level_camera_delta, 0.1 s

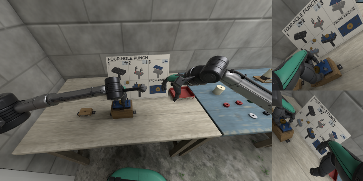R 166 337 319, -1 100 0, -41 -1 91, 65, tips 15 7 125, 24 87 126, 7 87 125, -10 40 66, -21 39 59. L -74 398 319, 0 100 -1, 12 -1 -99, 22, tips 15 -21 125, 15 -73 126, 7 -43 74, -10 -40 66, -22 -39 59. Base. Head 5 37. Camera 517, -1 70 71, 100 1 0

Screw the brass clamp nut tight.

R500500500500500500501t500501500i500500500m500500500r500500499l500500500 L486500499500471500499t500500500i500500500m500500500r500500499l500500500 B500500500
